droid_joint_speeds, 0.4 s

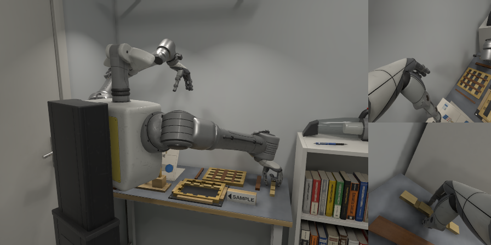R joints 66 36 -64 55 -142 90 -77, 762 -292 17, 1 -3 -100, 34 -94 3, 22, tips 14 24 134, 16 78 135, 7 47 80, -11 44 71. L joints 99 65 -52 122 86 -100 78, 571 153 501, 0 0 -100, -100 0 0, 104, tips 9 10 133, 25 -112 135, 6 -113 135, -11 -113 131. Torso joints 694. Base. Camera -499 -770 602, 74 64 -20, 65 -76 -1

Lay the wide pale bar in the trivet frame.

[0.00, 0.00, -0.01, 0.01, -0.01, 0.01, 0.01, 0.90, 0.006, 0.026, 0.001, 0.001, -0.022, 0.000, 0.000, 0.000, 0.000, 0.000, 0.000, 0.000, 0.00, 0.00, 0.00, 0.00, 0.00, 0.00, 0.00, 0.00, 0.000, 0.000, 0.000, 0.000, 0.000, 0.000, 0.000, 0.000, 0.000, 0.000, 0.000, 0.000, 0.000, 0.000, 0.000, 0.000]
